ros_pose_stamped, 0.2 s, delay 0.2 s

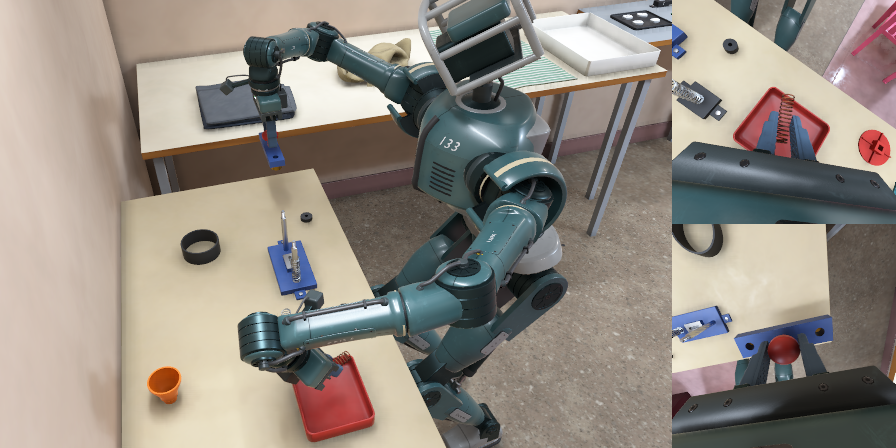R 435 -232 996, -1 0 -100, 0 -100 0, 38. L 461 361 889, -54 -24 -80, -40 91 -1, 17. Base. Camera 614 945 1691, -21 -74 -63, -96 28 -1
right_pose: {position: {x: 0.4348, y: -0.2317, z: 0.9962}, orientation: {x: 1.000, y: 0.000, z: -0.004, w: 0.002}}
right_gripper: {position: 0.0384}
left_pose: {position: {x: 0.4612, y: 0.3607, z: 0.8891}, orientation: {x: 0.195, y: -0.930, z: 0.068, w: 0.305}}
left_gripper: {position: 0.0175}
base: {forward: 0.0000, left: 0.0000, turn_left: 0.000}

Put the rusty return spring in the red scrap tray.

right_pose: {position: {x: 0.4346, y: -0.2317, z: 0.9972}, orientation: {x: 1.000, y: 0.000, z: -0.004, w: 0.001}}
right_gripper: {position: 0.0254}
left_pose: {position: {x: 0.4616, y: 0.3681, z: 0.8857}, orientation: {x: 0.200, y: -0.924, z: 0.065, w: 0.320}}
left_gripper: {position: 0.0071}
base: {forward: 0.0001, left: 0.0000, turn_left: 0.000}
